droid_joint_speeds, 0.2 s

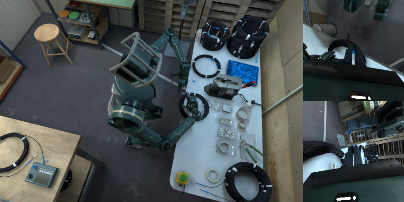R joints 47 9 -64 77 -66 61 -159, 376 165 834, -41 87 -27, -1 29 96, 5. L joints 61 74 -73 135 92 -63 -122, 312 171 839, 0 -48 -88, -4 88 -48, 8. Torso joints 311. Base. Camera 276 -542 2053, -11 43 -90, 97 24 0

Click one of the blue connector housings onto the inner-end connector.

[0.00, 0.00, 0.00, 0.00, 0.00, 0.00, 0.00, 1.00, 0.07, -0.16, 0.03, -0.24, 0.30, -0.23, 0.07, 1.00, 0.000, 0.000, 0.000, 0.00]
